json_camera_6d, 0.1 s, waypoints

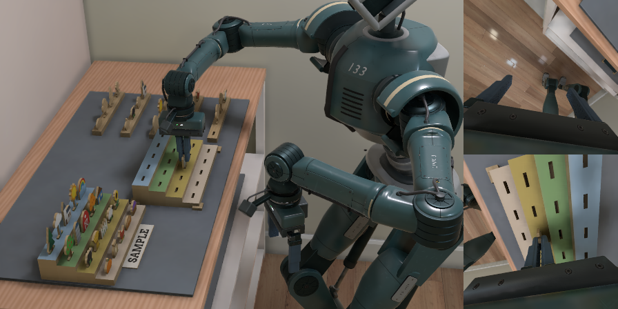R -122 4 1997, 3 85 53, -99 -6 15, 4. L 105 191 1575, 2 85 53, -29 -50 82, 110. Base. Camera 1129, -2 -85 -53
{"right": {"position": [-0.122, 0.004, 1.997], "rotation": [-0.154, 0.525, -0.837, -0.988, -0.056, 0.146], "gripper": 0.004}, "left": {"position": [0.105, 0.191, 1.575], "rotation": [-0.958, 0.171, -0.230, -0.286, -0.502, 0.816], "gripper": 0.110}, "base": [0.000, 0.000, 0.000]}

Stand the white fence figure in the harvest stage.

{"right": {"position": [-0.122, 0.010, 2.000], "rotation": [-0.154, 0.525, -0.837, -0.988, -0.057, 0.146], "gripper": 0.000}, "left": {"position": [0.105, 0.191, 1.575], "rotation": [-0.958, 0.171, -0.231, -0.286, -0.502, 0.816], "gripper": 0.110}, "base": [0.000, 0.001, 0.001]}
